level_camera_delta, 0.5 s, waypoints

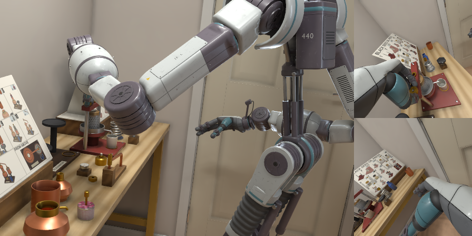R 192 566 1893, -81 42 -41, -38 16 91, 119, tips 21 -14 152, 30 130 154, 6 130 154. L -300 427 1690, 0 100 4, 7 4 -100, 18, tips 22 -38 153, 34 -77 154, 9 -76 154. Base. Camera 634, 3 26 96, 99 -11 0

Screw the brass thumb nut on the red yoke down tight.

R500500500t500500500i500500500m500500500 L501500500500517500485t496478492i498512496m500508496 B500500500
